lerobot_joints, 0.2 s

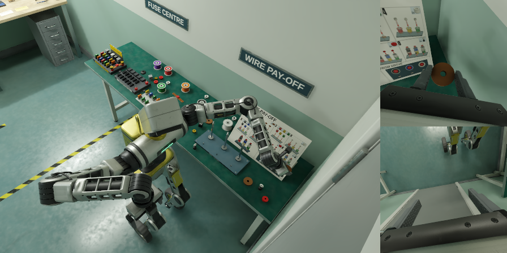R joints -4 128 40 111 -42 102 -138, 297 -274 437, 0 0 -100, 0 100 0, 110. L joints 109 49 -117 91 -123 85 103, 563 405 230, 38 60 -71, 85 -53 0, 51. Torso joints 426. Base. Camera 605 -439 1315, -41 50 -77, 74 68 4
{"right_j1.pos": -4.3, "right_j2.pos": 127.9, "right_j3.pos": 40.4, "right_j4.pos": 110.7, "right_j5.pos": -41.5, "right_j6.pos": 102.0, "right_j7.pos": -138.2, "right_grip.pos": 100, "left_j1.pos": 108.9, "left_j2.pos": 49.4, "left_j3.pos": -117.4, "left_j4.pos": 91.2, "left_j5.pos": -122.7, "left_j6.pos": 84.8, "left_j7.pos": 102.7, "left_grip.pos": 47, "t1.pos": 425.9, "forward.pos": 0.0, "left.pos": 0.0, "turn_left.pos": 0.0}

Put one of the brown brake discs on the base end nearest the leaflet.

{"right_j1.pos": -3.7, "right_j2.pos": 127.5, "right_j3.pos": 40.4, "right_j4.pos": 111.1, "right_j5.pos": -41.4, "right_j6.pos": 102.2, "right_j7.pos": -137.9, "right_grip.pos": 100, "left_j1.pos": 109.2, "left_j2.pos": 49.8, "left_j3.pos": -117.4, "left_j4.pos": 92.0, "left_j5.pos": -122.9, "left_j6.pos": 85.1, "left_j7.pos": 103.0, "left_grip.pos": 38, "t1.pos": 425.9, "forward.pos": -12.6, "left.pos": 0.0, "turn_left.pos": -0.1}
